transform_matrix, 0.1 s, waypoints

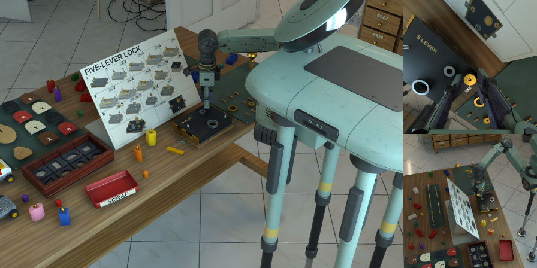R 613 -87 870, 0 0 -100, 69 -72 0, 31. Base. Camera -488 1015 1960, 56 -54 -63, -70 -71 0
matrix: 0.725 0.689 0.003 0.613 0.689 -0.725 0.001 -0.087 0.003 0.001 -1.000 0.870; gripper: 0.031
base: 0.000 0.000 0.000

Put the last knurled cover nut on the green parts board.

matrix: 0.999 0.053 0.002 0.612 0.053 -0.999 -0.002 -0.087 0.002 0.002 -1.000 0.869
